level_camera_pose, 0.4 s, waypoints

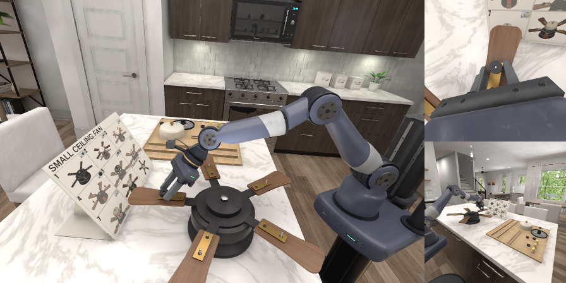R -114 472 519, -58 77 -26, -40 1 91, 38. Base. Camera 614, 3 47 88, 100 -7 0
R472618380442577474460501591038 B500500500

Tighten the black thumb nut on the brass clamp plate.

R470618380467577445415501552038
